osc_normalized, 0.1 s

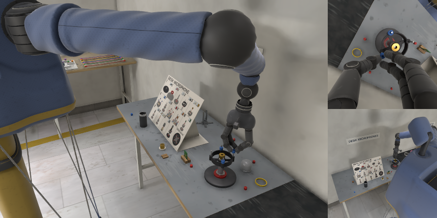R 682 -530 159, -7 4 -100, -37 93 7, 0, tips 0 -13 176, 15 13 178, -15 3 175. Base. Camera -54 -1106 797, 50 74 -45, 82 -57 -3

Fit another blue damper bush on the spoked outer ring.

[0.002, -0.003, -0.018, 0.000, 0.000, 0.000, 1.00, 0.000, 0.000, 0.000, 0.000, 0.000, 0.000, 0.000, 0.000, 0.000, 0.000, 0.000, 0.000]
